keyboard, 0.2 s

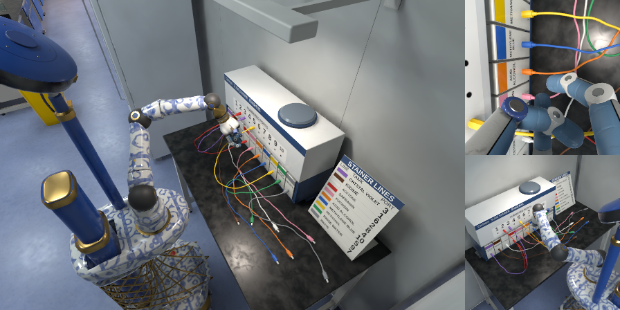R 9 837 930, 47 88 -7, -88 47 5, 22, tips 0 29 101, 12 7 146, -12 7 147. Base. Camera 1892, -2 70 71, 100 3 0

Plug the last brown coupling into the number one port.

> a5 f18 s36 e8 x1 thumb 0 0 1
